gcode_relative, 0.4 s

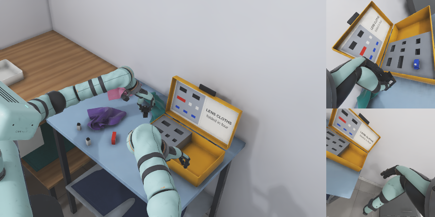R 515 -58 1083, 0 0 -100, 100 0 0, 81, tips 13 -10 103, 18 89 104, 3 90 105. L 636 391 923, -1 0 -100, -97 25 1, 15, tips 13 -23 104, 18 -50 106, 3 -51 105. Base. Camera 159 -637 1910, 36 66 -65, 90 -44 6

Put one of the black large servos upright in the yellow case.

T2 G91 G1 X25.8 Y-18.0 Z-1.2 A0.3 B-0.4 C12.5 S0.2
